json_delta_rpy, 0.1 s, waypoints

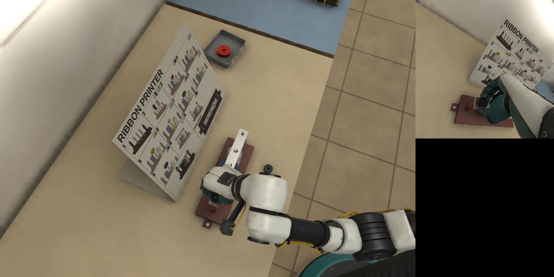R 657 -240 128, 0 0 -100, 78 -62 0, 18, tips 10 30 124, 21 63 125, 4 62 125, -12 58 122, -28 61 109. Base. Camera 705 56 977, -2 -48 -88, -100 -3 5

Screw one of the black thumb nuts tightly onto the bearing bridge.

{"arm": {"position": {"x": 1.2, "y": -1.1, "z": 0.0}, "rotation": {"roll": 0.1, "pitch": 0.1, "yaw": -4.0}, "grip": 0.03, "thumb": {"thumb_x": 11.8, "thumb_y": 29.8, "thumb_z": -11.9}, "index": {"index_x": -1.1, "index_y": -14.3, "index_z": -4.9}, "middle": {"middle_x": 0.8, "middle_y": -9.4, "middle_z": -4.1}, "ring": {"ring_x": 0.0, "ring_y": -0.1, "ring_z": 0.0}, "little": {"little_x": 0.1, "little_y": 0.1, "little_z": 0.0}}, "base": {"forward": 0.0, "left": -0.2, "turn_left": 0.0}}
